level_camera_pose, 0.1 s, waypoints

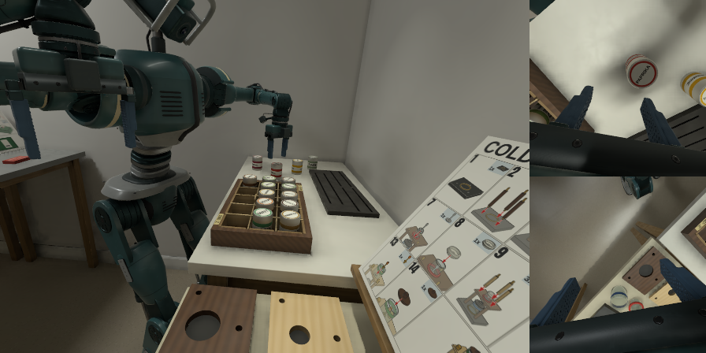R -260 84 362, -1 100 0, 65 0 76, 110. L 63 232 985, -2 100 1, 75 1 66, 66. Base. Camera 347, 2 32 95, 100 -5 0
R435521341499600500565500576110 L516558496498600501575501566066 B500500500

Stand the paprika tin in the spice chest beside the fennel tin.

R435521340499600500565500576110 L517560502498600502575500566066
